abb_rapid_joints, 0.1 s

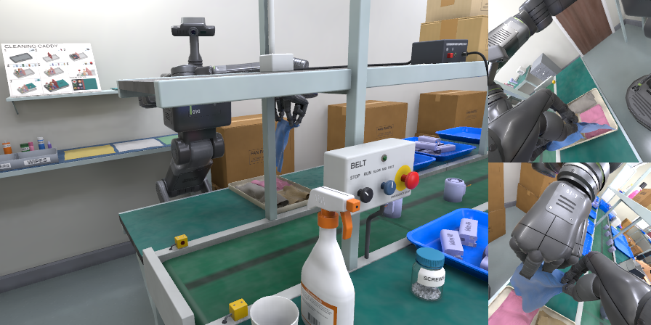R joints 106 -4 -93 58 124 -61 -32, 487 184 256, -8 1 -100, 0 100 1, 0, tips 14 39 125, 24 51 126, 6 52 126, -10 43 56, -22 41 51. L joints 88 63 -65 116 111 -73 -30, 400 181 264, 7 -2 -100, -14 99 -3, 0, tips 14 -36 126, 23 -48 125, 7 -49 126, -10 -43 56, -22 -42 51. Torso joints 245. Base. Camera 1482 -620 461, -83 49 -27, 51 86 -5
T_ROB_R: MoveAbsJ [105.6,-3.8,-93.1,58.0,124.0,-61.5,-32.0], vmax, fine, tool0;
T_ROB_R: g_MoveTo 0.0;
T_ROB_R: Set_thumb [14.0,39.2,125.3];
T_ROB_R: Set_index [24.1,50.7,125.8];
T_ROB_R: Set_middle [5.7,52.1,125.6];
T_ROB_R: Set_ring [-10.0,42.9,56.0];
T_ROB_R: Set_little [-21.8,41.5,51.2];
T_ROB_L: MoveAbsJ [87.6,63.0,-64.6,116.2,111.3,-72.7,-29.9], vmax, fine, tool0;
T_ROB_L: g_MoveTo 0.0;
T_ROB_L: Set_thumb [14.0,-35.5,125.6];
T_ROB_L: Set_index [23.2,-47.8,124.9];
T_ROB_L: Set_middle [6.9,-49.1,125.5];
T_ROB_L: Set_ring [-9.9,-42.7,55.9];
T_ROB_L: Set_little [-22.1,-41.9,51.0];
Set_torso [244.8];
Set_base [0.0,0.0,0.0];

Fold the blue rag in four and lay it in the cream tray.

T_ROB_R: MoveAbsJ [104.8,-7.4,-92.8,54.2,122.9,-61.4,-32.2], vmax, fine, tool0;
T_ROB_R: Set_thumb [16.6,60.3,117.0];
T_ROB_R: Set_index [21.1,40.5,121.8];
T_ROB_R: Set_middle [5.2,43.3,121.2];
T_ROB_R: Set_ring [-10.3,42.4,56.2];
T_ROB_R: Set_little [-21.1,40.7,51.4];
T_ROB_L: MoveAbsJ [86.3,66.0,-64.2,115.7,112.6,-73.1,-33.5], vmax, fine, tool0;
T_ROB_L: Set_thumb [16.6,-58.3,117.6];
T_ROB_L: Set_index [20.6,-39.2,121.4];
T_ROB_L: Set_middle [5.3,-40.0,120.5];
T_ROB_L: Set_ring [-10.0,-42.9,55.7];
T_ROB_L: Set_little [-21.7,-41.9,51.0];
